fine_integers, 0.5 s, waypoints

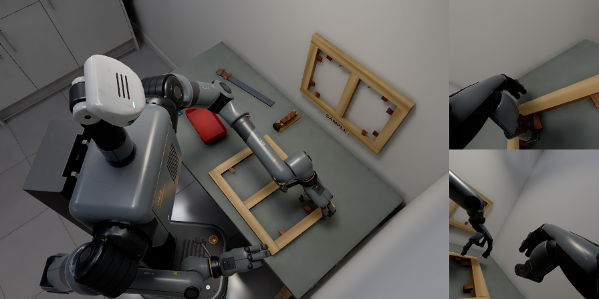R 371 -79 152, 74 35 -57, 61 1 79, 25, tips 17 26 123, 25 67 124, 6 68 124, -13 40 67. L 558 113 61, 1 -2 -100, -83 55 -2, 78, tips 17 1 123, 28 -94 125, 6 -94 124, -13 -40 67. Base. Camera 333 -320 1226, -9 48 -87, 99 10 -5
37141,-7901,15199,15903,19081,11697,2520,1698,2575,12333,2538,6739,12433,560,6751,12416,-1310,4026,6687,55829,11289,6130,-14870,27664,-410,7834,1678,78,12338,2789,-9401,12489,560,-9412,12444,-1310,-4020,6669,0,0,0

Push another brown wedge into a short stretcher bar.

37145,-7889,15200,15902,19083,11694,2519,1645,2548,12321,2521,6756,12437,560,6765,12422,-1312,4026,6704,55985,11181,4505,-10952,29373,-588,7831,1692,68,12342,2749,-9425,12486,560,-9432,12444,-1321,-4004,6662,-21,0,-2
